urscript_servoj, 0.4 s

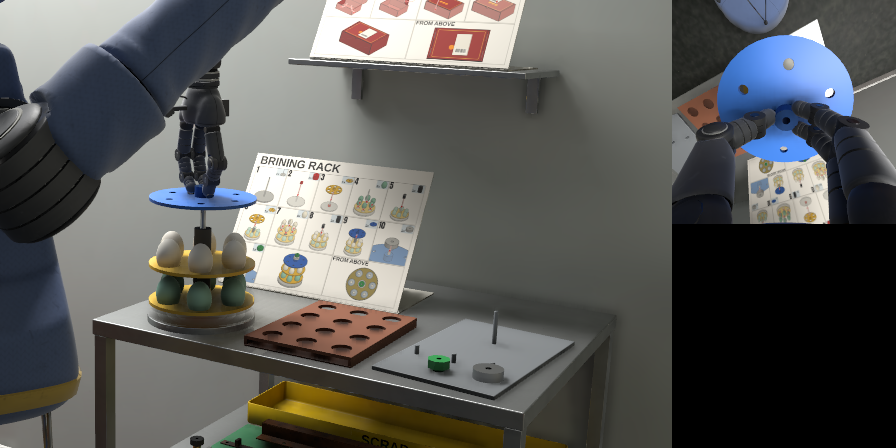R joints 130 1 -101 110 -64 32 114, 543 226 1057, 3 3 -100, 3 100 3, 19, tips 0 -22 176, 15 19 177, -15 22 178. Torso joints 563. Base. Camera -305 -1405 1358, 56 80 -20, 82 -57 4
servoj([2.2772, 0.0174, -1.7707, 1.9132, -1.1242, 0.5545, 1.9904])
rq_move(223)
set_thumb([0.000, -0.022, 0.176])
set_index([0.015, 0.019, 0.177])
set_middle([-0.015, 0.022, 0.178])
set_torso([0.563])
set_base([0.000, 0.000, 0.0000])

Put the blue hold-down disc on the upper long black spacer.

servoj([2.2719, 0.0166, -1.7714, 1.9171, -1.1226, 0.5470, 1.9946])
rq_move(247)
set_thumb([0.000, -0.011, 0.172])
set_index([0.015, 0.012, 0.175])
set_middle([-0.015, 0.011, 0.174])
